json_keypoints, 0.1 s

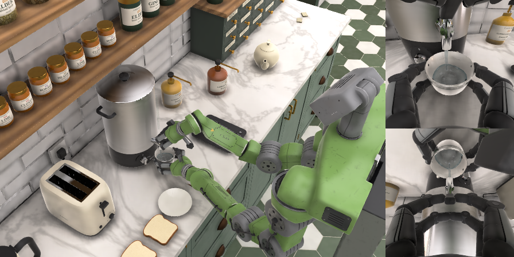R 731 -61 171, 67 1 -74, -1 100 -1, 13, tips 18 -14 130, 18 15 131, -18 6 127, -18 -6 127. L 714 -59 56, 90 -28 -34, -30 -95 0, 81, tips 18 48 146, 18 -49 147, -18 -42 146, -18 41 147. Camera -60 934 1526, 38 -59 -72, -84 -54 0
{"right": {"points": [650.2, -61.3, 260.2, 730.8, -77.1, 171.2, 730.3, -44.3, 171.0], "thumb": [18.4, -13.7, 130.3], "index": [18.4, 15.1, 131.0], "middle": [-18.4, 6.3, 127.4], "ring": [-18.4, -6.2, 127.4]}, "left": {"points": [606.1, -25.2, 97.2, 698.6, -107.2, 56.5, 728.9, -11.0, 56.4], "thumb": [18.5, 48.2, 146.3], "index": [18.4, -48.7, 146.9], "middle": [-18.4, -41.5, 146.4], "ring": [-18.4, 41.1, 146.5]}}

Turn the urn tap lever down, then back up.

{"right": {"points": [649.7, -61.9, 261.0, 730.1, -71.2, 171.9, 729.8, -51.2, 171.8], "thumb": [18.4, -7.5, 127.1], "index": [18.4, 2.9, 124.8], "middle": [-18.4, 3.2, 125.6], "ring": [-18.4, -3.2, 125.5]}, "left": {"points": [605.7, -25.3, 97.9, 700.4, -100.3, 57.3, 726.3, -18.1, 57.3], "thumb": [18.5, 17.2, 141.3], "index": [18.4, -3.6, 136.8], "middle": [-18.4, 2.5, 132.4], "ring": [-18.4, -1.0, 133.5]}}
